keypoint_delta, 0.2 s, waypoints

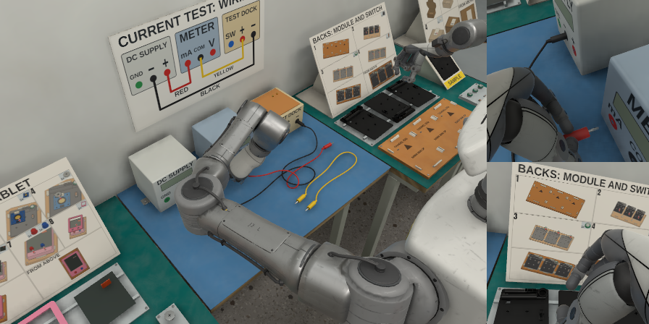R 488 749 1115, -36 93 -13, -33 0 94, 11, tips 17 32 122, 18 70 123, 7 47 80, -11 44 71. L -44 912 853, -6 90 44, 74 -25 63, 0, tips 18 -39 122, 20 -59 123, 7 -49 67, -11 -47 60. Base. Camera 951, -2 71 70, 100 3 0

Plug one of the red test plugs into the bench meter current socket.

R500500500501500496498500505t500500500i500499500m500500500r500500500 L499500502500500499500500500t503472486i505525482m500500500r500501500 B500500500
